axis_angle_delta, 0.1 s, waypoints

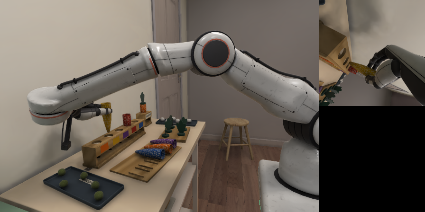R 756 75 954, -18 -96 -21, 98 -18 -1, 31, tips 21 40 176, 34 92 178, 9 94 177, -15 61 79, -31 60 72. Base. Camera 227 621 1103, 44 -88 -19, -90 -44 -4

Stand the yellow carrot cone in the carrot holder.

position: 0.0 0.0 -5.0; rotation: 0.37 -0.73 -0.58 0.7; gripper: 1.6; thumb: 0.2 1.8 -0.5; index: -0.1 -1.0 -0.3; middle: 0.0 -0.9 -0.3; ring: 0.0 0.0 0.0; little: 0.1 0.0 0.0
base: 0.0 0.0 0.0
